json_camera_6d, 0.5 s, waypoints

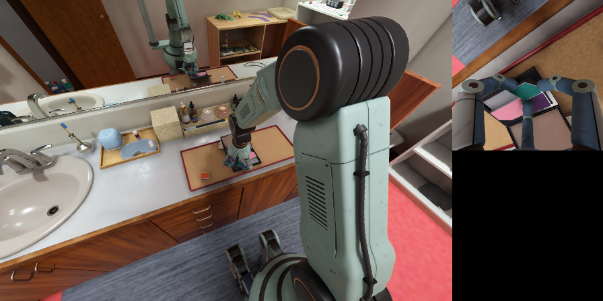R 53 63 734, 0 62 79, -74 -53 41, 35, tips 0 -26 132, 22 13 132, -22 13 133. Base. Camera 638, 0 -62 -79
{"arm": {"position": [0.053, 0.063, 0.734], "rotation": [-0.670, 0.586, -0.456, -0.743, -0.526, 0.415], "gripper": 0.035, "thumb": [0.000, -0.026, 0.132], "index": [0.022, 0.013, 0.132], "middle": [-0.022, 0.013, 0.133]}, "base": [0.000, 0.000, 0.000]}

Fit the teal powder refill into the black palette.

{"arm": {"position": [0.052, 0.062, 0.738], "rotation": [-0.670, 0.590, -0.451, -0.743, -0.530, 0.410], "gripper": 0.020, "thumb": [0.000, -0.025, 0.132], "index": [0.021, 0.012, 0.132], "middle": [-0.019, 0.011, 0.131]}, "base": [0.000, 0.000, 0.000]}
